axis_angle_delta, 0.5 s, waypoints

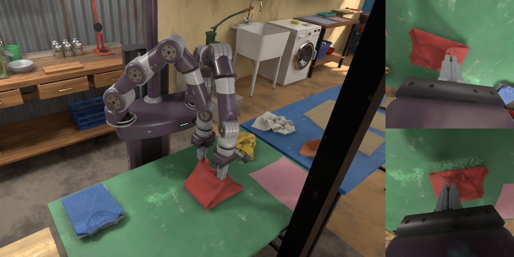R 297 89 950, 0 -1 -100, -17 99 -1, 6. L 436 106 951, 0 -1 -100, 28 -96 1, 4. Base. Camera 1100 -418 1709, -73 41 -55, 46 89 6

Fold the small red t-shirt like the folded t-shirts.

right position: -0.7 4.9 -3.1; rotation: 0.99 0.11 0.01 0.4; gripper: 0.6
left position: -0.7 5.0 -3.1; rotation: 0.24 -0.25 0.94 1.4; gripper: 0.0
base: 0.0 0.0 0.0
